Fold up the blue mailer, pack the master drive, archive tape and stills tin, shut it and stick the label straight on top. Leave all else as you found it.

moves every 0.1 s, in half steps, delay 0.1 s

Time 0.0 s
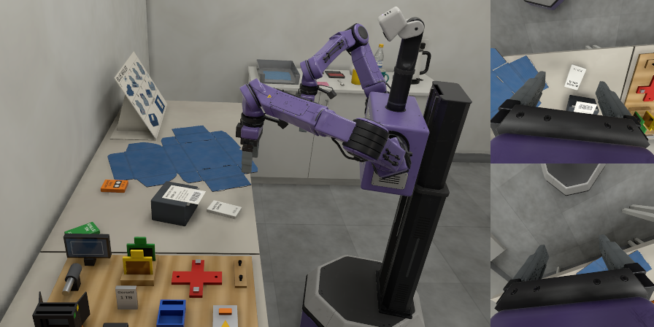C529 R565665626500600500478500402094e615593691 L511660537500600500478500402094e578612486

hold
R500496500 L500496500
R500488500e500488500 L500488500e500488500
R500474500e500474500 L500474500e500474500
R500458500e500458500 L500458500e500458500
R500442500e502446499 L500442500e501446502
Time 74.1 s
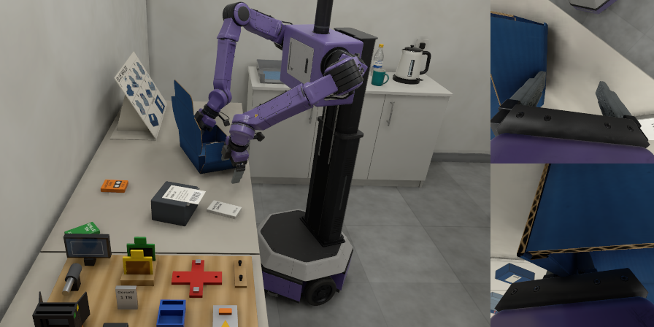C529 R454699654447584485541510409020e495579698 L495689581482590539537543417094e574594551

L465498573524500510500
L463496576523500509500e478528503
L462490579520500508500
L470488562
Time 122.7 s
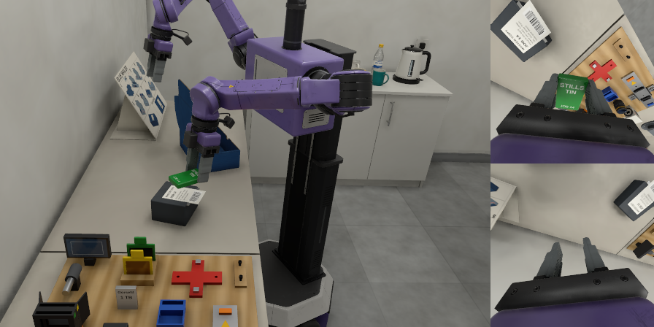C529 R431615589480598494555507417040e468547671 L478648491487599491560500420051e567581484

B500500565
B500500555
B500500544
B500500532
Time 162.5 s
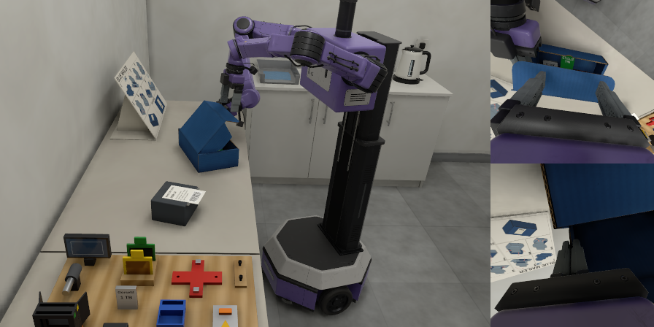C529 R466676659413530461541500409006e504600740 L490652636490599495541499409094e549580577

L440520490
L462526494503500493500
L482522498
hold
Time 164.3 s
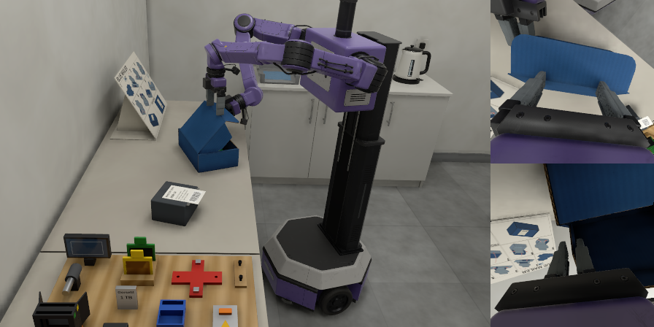C529 R472674662415535460542496409018e505596743 L479656634500600500541500409094e544588583

R519486535497496463500
R514484539496494459500 L500508500
R515482536495494457500e549448578 L500508500
R518474529495494457500e553452578 L501510502
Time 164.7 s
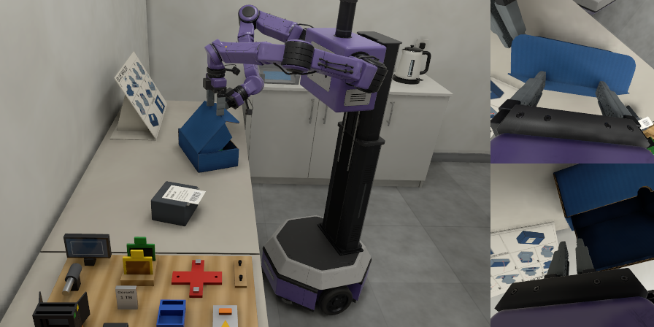C529 R475672668425550457542486410018e511588753 L479656634500600500541500409094e544588583

R524462520497494456500e556444564 L503510501
R527454511497494456500 L503510501
R529450507496494459500 L503510501
R529456497496496466500 L503510501
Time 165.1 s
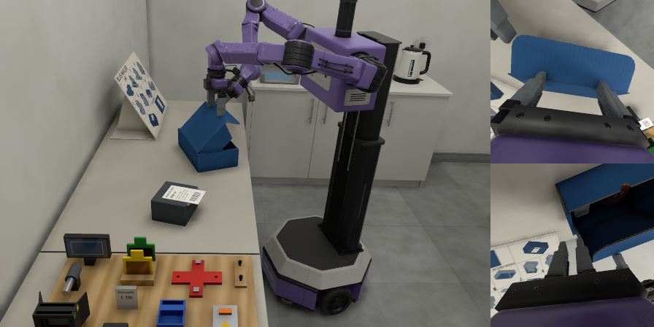C529 R478666670439564454541475412018e519579762 L480657634500600500541500409094e544588582

R527466486496498473500 L503510501
R533478463498498482500 L503510501
R541488436 L503510501
R550498407e461480408 L499510498
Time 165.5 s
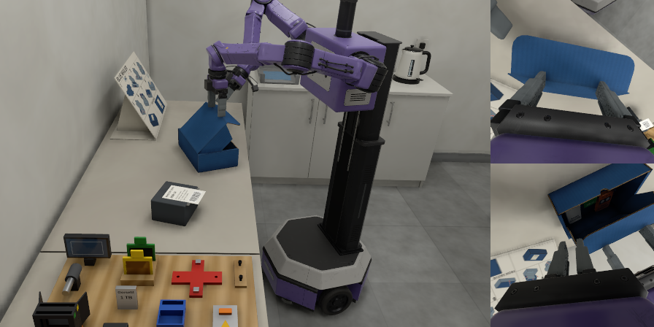C529 R483661667447570452539469413018e522572759 L481658635500600500541500409094e544588582

R557508388e450488381 L495510496
R554522391 L485512493
R543538410 L477516487
R526550436 L467528484
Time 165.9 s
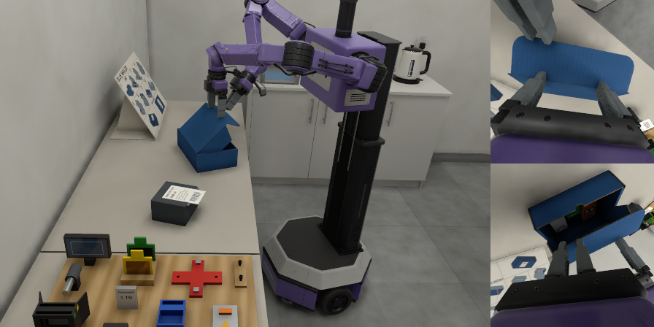C529 R491663651448571452538470413018e514571742 L479659634500600500540500409094e544589583

R509556460 L455546480e484544519
R495554475 L449560479
R484552484 L444566475
R478548486 L453560477
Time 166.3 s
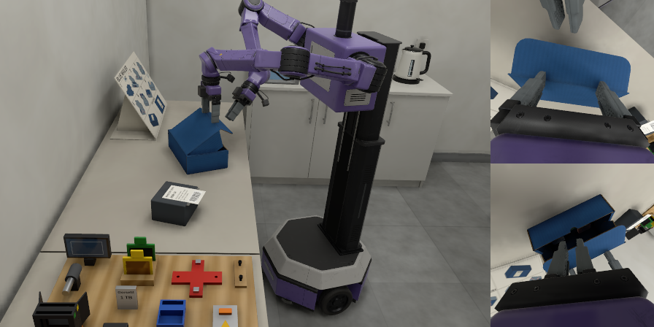C529 R492671646448571452538469413018e509578734 L473665631500600500541500409094e541595586

R475544488 L468548485
R475538488 L485532493
R476530490 L496522498
R480522492e491524497 L500514500
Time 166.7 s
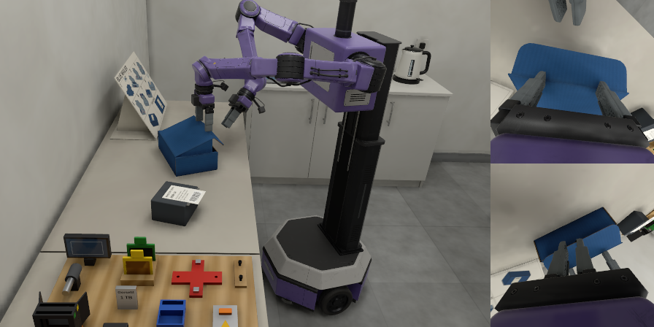C529 R488678644448570452539469413018e507583732 L469671630500600500540500409094e540599588

R487512495e494518502
hold
hold
hold
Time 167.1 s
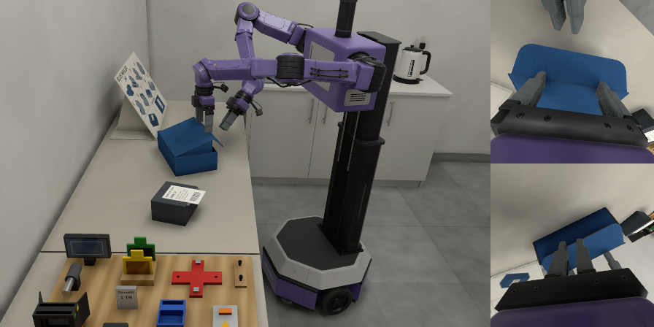C529 R487679643448570452539469413018e506585732 L469672630500600500540500409094e540600588

hold
hold
hold
R503500501
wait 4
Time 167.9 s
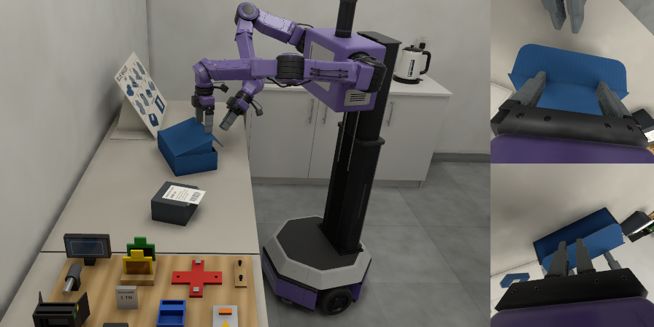C529 R487679643448570452539469413018e506585732 L469672630500600500540500409094e540600588

R497482492513500508500 L497492499
R495462489524500517500 L493480497
R493446483534500525500 L487464495
R492442481536502528500 L482454491
R488448482533502523500 L478450489
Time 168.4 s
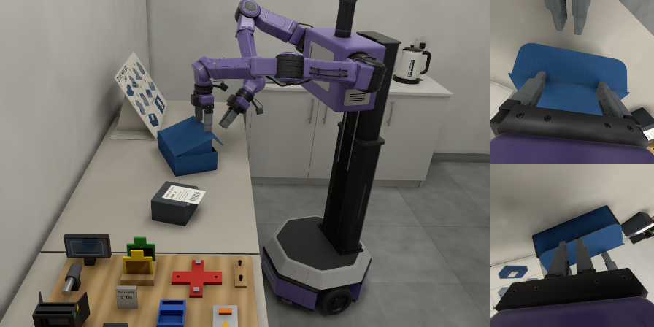C529 R486674642442571460541482410018e509577723 L468669629500600500541500409094e540598589

R476454480525502519500 L478452489e497492517
R457462476518500512500 L480462492e497498514
R441472470 L484472494
R438488470505500504500
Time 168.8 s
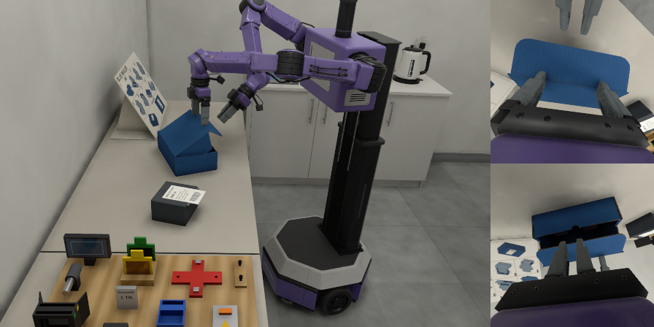C529 R482667639435570470541498409018e512571715 L465662628500600500541500409094e540597592

R446506474
R462524483
R473530489
R487526495
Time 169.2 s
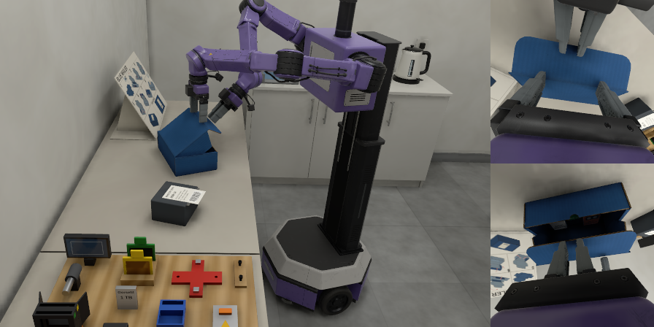C529 R474668635434569471541500409018e511574713 L464661627500600500541500409094e540597592

R493516497
hold
hold
hold
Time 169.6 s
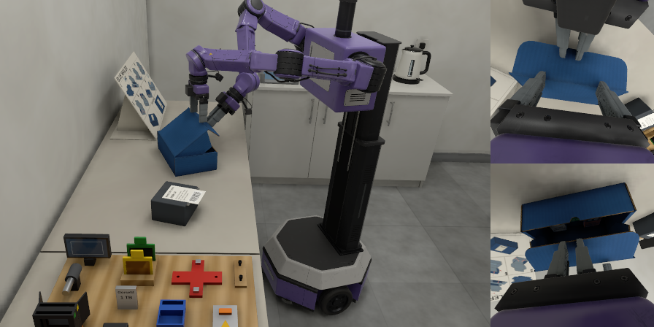C529 R473670634434569471541500409018e510575712 L464661627500600500541500409094e540597592

hold
L488486496499500503500
L475474493496500508500
L459472487493500515500
L449484482490500521500
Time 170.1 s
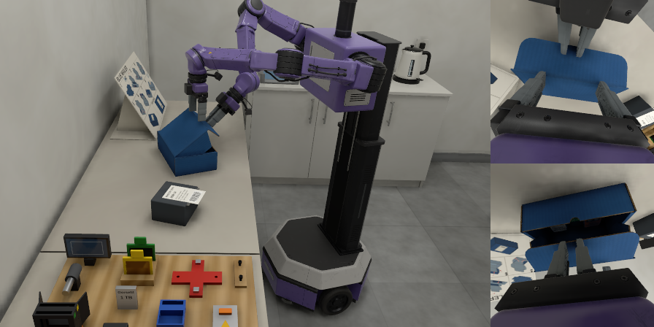C529 R473670634434569471541500409018e510575712 L461658626497600498541500409094e539596594

L436506478488500525500
L429526474488500528500
L419552470487500533500
L416572470484500537500
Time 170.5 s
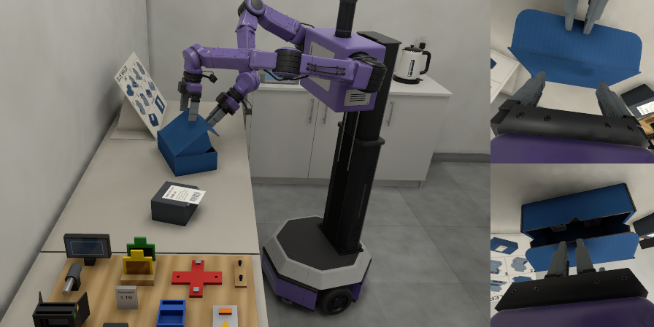C529 R473670634434569471541500409018e510575712 L451660623484598492541500409094e538599598

L423580473485500535500
L438576477486500529500
L459566487
R499502498 L477554491495500513500
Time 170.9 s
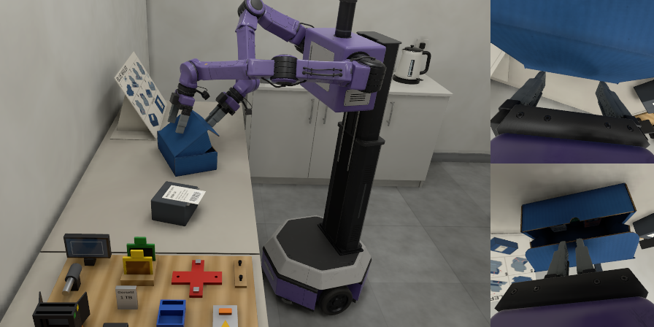C529 R473670634434569471541500409018e510575712 L441672619469594486541500409094e538607604

R493510497498500504500 L491538497
R487518495495500511500
R482524491493500515500 L500512500
R478526489492500517500
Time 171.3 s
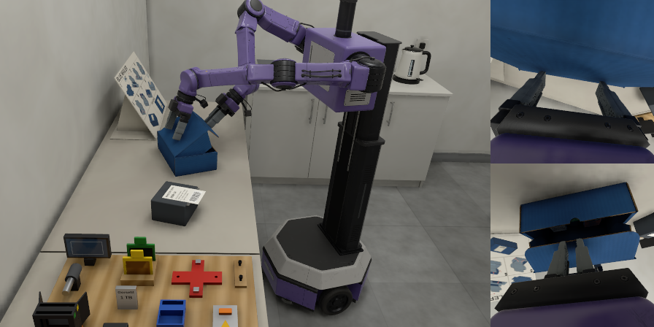C529 R472672634432566469541500409018e509578711 L440676619466593484541500409094e538609605

R475526488492500517500 L502510503
R478522489493500515500
R482518491495500511500
R485512493 L502508503
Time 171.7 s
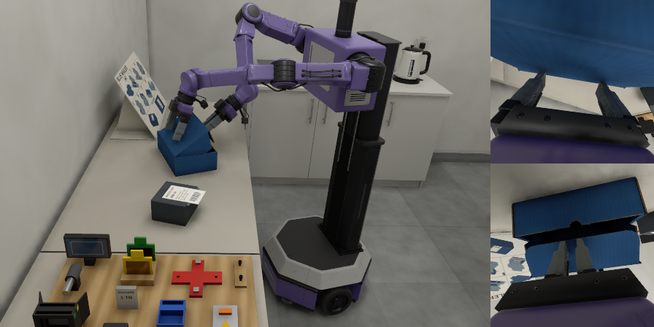C529 R469676632427560467541500409018e508583709 L440677619465593484541500409094e538609604

hold
hold
hold
hold
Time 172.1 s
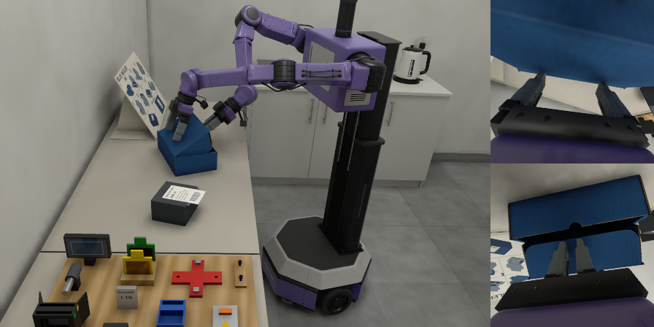C529 R468677632426559467541500409018e507584708 L440677619465592484541500409094e538609604

R497508499 L504508502
R500514500 L505512504
R500518500 L508516504e501510487
R501518502 L508518504e499508491
R502516503 L508518504e500508490
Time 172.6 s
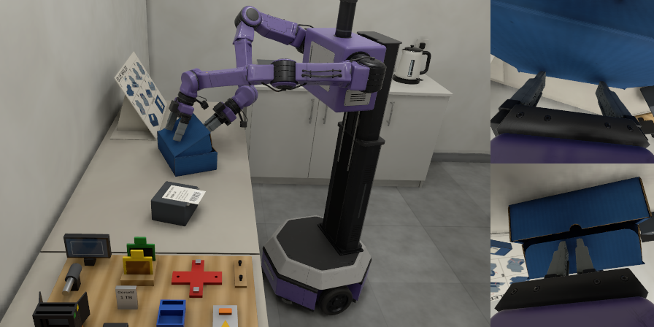C529 R468678632426559467541500409018e507586708 L440677619465592484541500409094e538609603

R502510503 L507518503
R501506502
hold
hold
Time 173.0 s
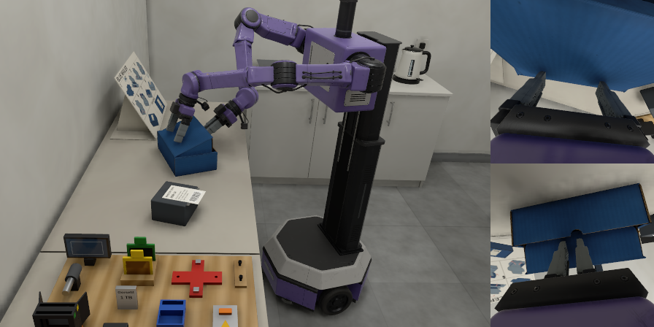C529 R469680632426559467541500409018e507587708 L441678619465592484541500409094e538610602

hold
R509502503 L502514503
R521502510 L504516502
R538500517 L504522502
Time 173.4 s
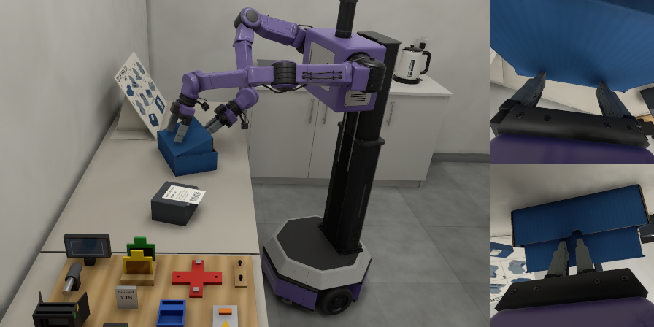C529 R470680633426558467541500409018e507586708 L441679619465592484541500409094e538610602

R550498524 L502524503
R557496526 L501528502
R554494526 L500528500
R538496517 L497528499
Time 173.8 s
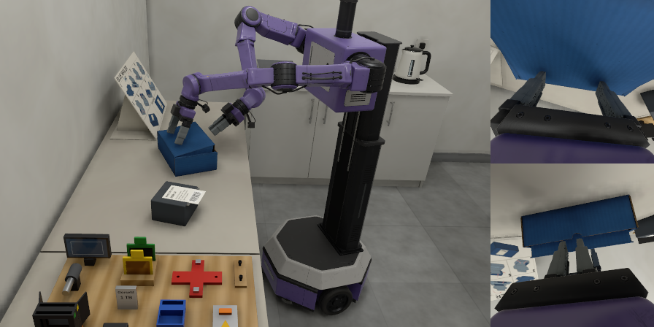C529 R478679636426559467541500409018e507585710 L442681620466593484541500409094e538611603

R521498510 L496526498
L496522498
L496520498
hold
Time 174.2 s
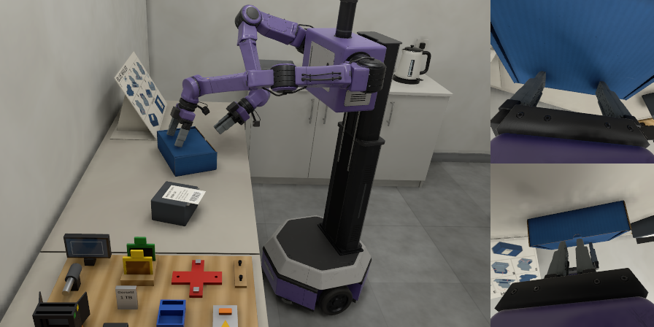C529 R481679638426558467541500409018e507584710 L441683620466593485541500409094e538613604

hold
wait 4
R494504499
R492504498
hold
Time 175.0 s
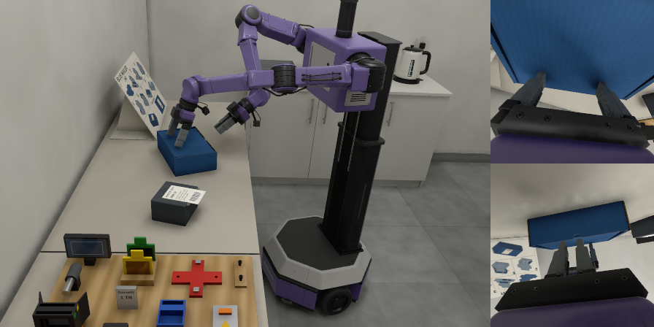C529 R481679638426558467541500409018e507584710 L441683620466593485541500409094e538613605

R493504497
hold
hold
R486494519507500485500 L503484501
R476482539512500472500 L507454503
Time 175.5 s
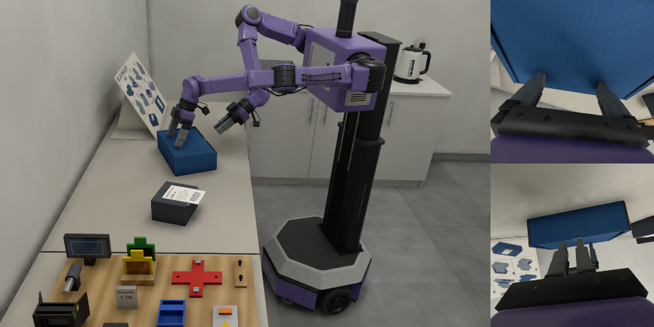C529 R481679638427559467541500409018e507584710 L441683620466593485541500409094e538613604

R467470559517502462500 L516430501
R470462566518500456500 L528418498
R474460569520500455500 L545426488e512424426
R473458567520500455500 L559438477e524424411
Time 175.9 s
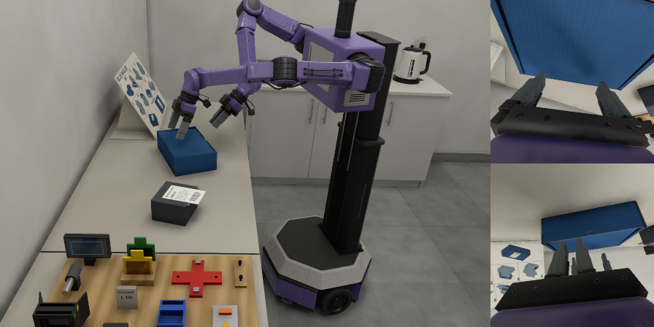C529 R476675646438574473540501409018e509576718 L443674620466593484541500409094e538605599

R469460565520500455500 L574444459e535422396
R469460560518500456500 L588444447e549420387
R480470545513500467500 L602442437
L605442438
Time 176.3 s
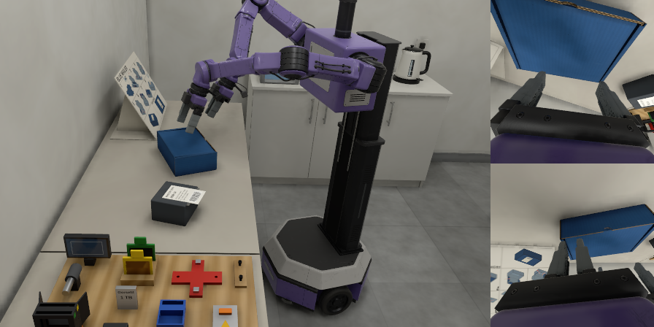C529 R471669657459589482540501409018e515566728 L456664613465592485541500409094e544590580

R498492511503500491500 L582456453
L550474471
hold
hold
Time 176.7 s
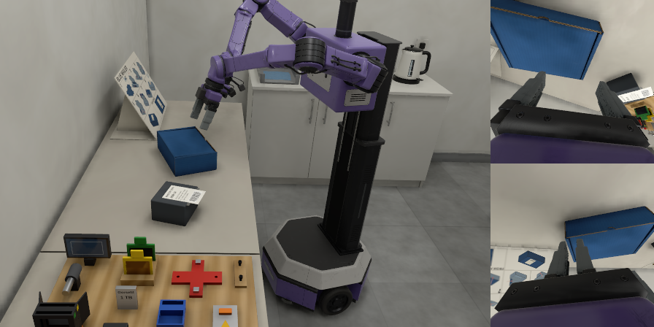C529 R471668658463591484540500409018e515566729 L466659607465593485541500409094e551583571

hold
hold
hold
hold
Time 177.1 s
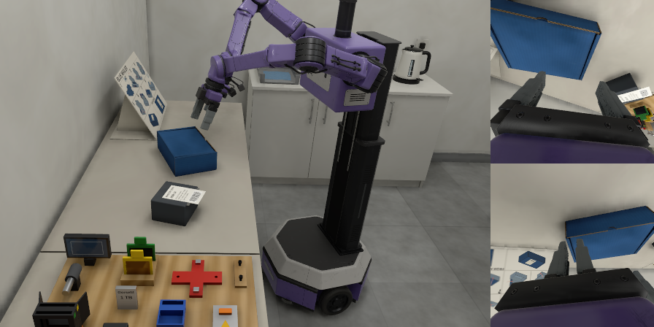C529 R471668658463591484540500408018e515566729 L466659607466593485541500409094e552583570

R503500501
R506498501 L502500499
L502500499
hold
